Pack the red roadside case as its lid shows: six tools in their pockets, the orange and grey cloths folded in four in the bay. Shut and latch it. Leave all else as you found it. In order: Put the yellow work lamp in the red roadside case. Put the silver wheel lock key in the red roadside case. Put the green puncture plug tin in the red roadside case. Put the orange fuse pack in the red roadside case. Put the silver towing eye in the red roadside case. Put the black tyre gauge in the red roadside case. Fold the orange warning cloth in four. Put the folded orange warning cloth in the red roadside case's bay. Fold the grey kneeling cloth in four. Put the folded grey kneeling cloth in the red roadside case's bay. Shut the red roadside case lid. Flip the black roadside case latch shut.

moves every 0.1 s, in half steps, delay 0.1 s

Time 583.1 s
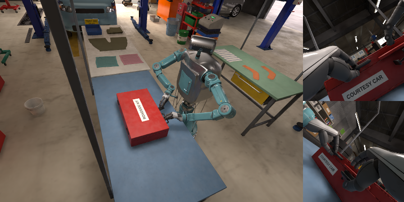C543 R543733486462564433468423444051t514513624i521579625m504579625e532702593 L548734451418557500556581520000t516458623i523448626m504456623e648679430

R469460487t501502500e487470500
R469472487e490476502
R472482489t500503500e493484501
R478488491e496490500
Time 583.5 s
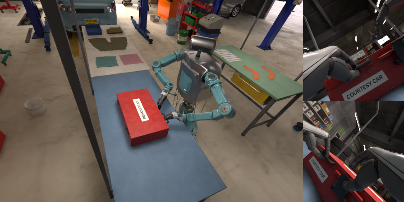C543 R538725484462565434468424444051t516513624i521579625m504579625e530696593 L548734451418557500556581520000t516458623i523448626m504456623e648679430

R483496494e497494501
R485498495
R483502494t498504500
R483502494t496506500
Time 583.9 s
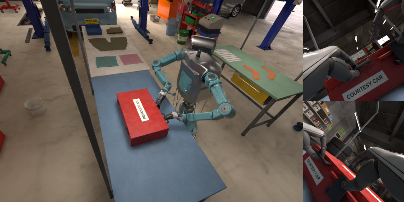C543 R535724483463565433468424444053t518511624i521579625m504579625e529694593 L548734451418557500556581520000t516458623i523448626m504456623e648679430

R481502493t495507500 Lt501489496
R481502493t493509500
R480504495t492511499
R480504495t491512499
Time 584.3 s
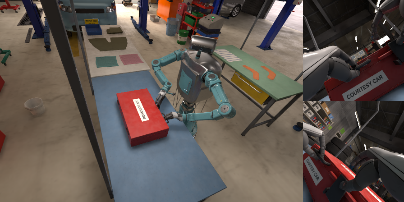C543 R534724482464566434468424443056t520508625i521579625m504579625e529693593 L548734451418557499556581520000t516458623i523448626m504456623e648679430

Rt490514499
Rt489515499
Rt488516498
Rt488517498
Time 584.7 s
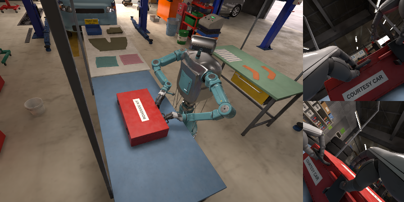C543 R533724482464566434467425443055t520509625i521579625m504579625e529693593 L548734451418557499556581520000t516458623i523447626m504456623e648679430

R490502502t487517498 Lt500495498i498508498
R503498513t487518497 L508510502t499500500i500501500m500501500
R513492524t487518497e496500513 L511510501t500501500i500500499m500499500
R515486532e491494518 L513510502t500502500i500500499m500498500
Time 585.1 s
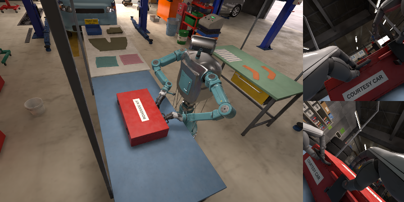C543 R535724484464565434467424443048t514516624i521579625m504579625e529694594 L549734451418557500555581520000t516459623i523444627m504455624e648679430

R513476537e488486525 L514510503t500502500i500498500m500497500
R507464544t502497501e483478534 L519508503t500503500i500500499m500497500
R499452548t508489502e480470541 L526502502t499510501i500494498m499488501
R491448549t509488502e477466547 L530494503t499515501i499488496m500475502
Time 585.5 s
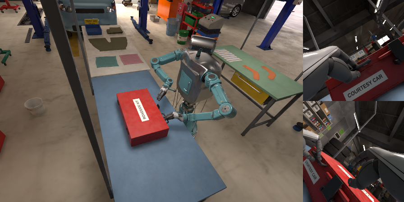C543 R537718492462564434468424444039t507525623i521579625m504579625e527691599 L550734451418557500556580520002t516462623i524439628m503450625e649679430

R491446549t506491501e481462548 L537484502t499518500i497482494m501478498
R491446549e482460549 L541476502t500512500i497483494m501480496
R489450546e487462545 L535468493t500505500i498494499m501493498
R489460537e490466539 L526462479i499504502m500501501
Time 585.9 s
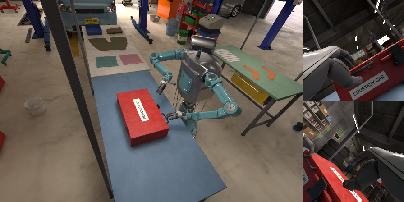C543 R535706502462564433468423444049t515515624i521579625m504579625e523684609 L557730451418558500556580520042t515479624i521421622m504423624e657676431

R492472525e495478529 L520454468i500507503
L520450463i500505502m500505501
R499496502 L519454465
L517462470
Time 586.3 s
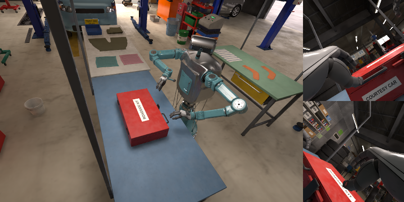C543 R534702507462564433468423444050t515515624i521579625m504579625e522679615 L562720444418558500557580520037t515479624i521427625m504427625e669671435

R500500500 L510472480
hold
hold
L501502498
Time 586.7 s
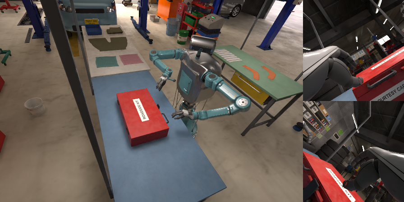C543 R534701507462564433468423444050t515515624i521579625m504579625e522679615 L563716441418558500557580520036t515479624i521427626m504428625e675669438

hold
hold
hold
hold
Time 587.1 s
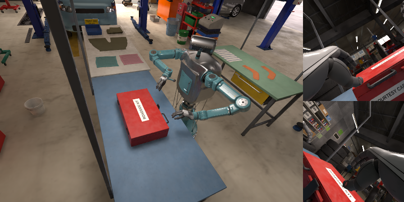C543 R534702507462564433468423444050t515515624i521579625m504579625e522679615 L563716441418558500556580520036t515479624i521427626m504428625e675669438

hold
hold
hold
hold
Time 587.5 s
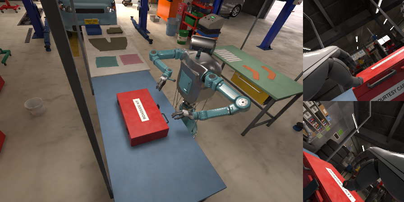C543 R534702507462564433468424444050t515515624i521579625m504579625e522679615 L563716441418558500556580520036t515479624i521427626m504428625e675669438

hold
hold
hold
hold
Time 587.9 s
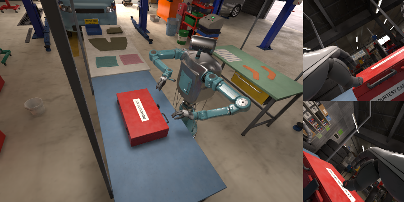C543 R534702507462564433468424444050t515515624i521579625m504579625e522679615 L563716441418558500556580520036t515479624i521427626m504428625e675669438

done
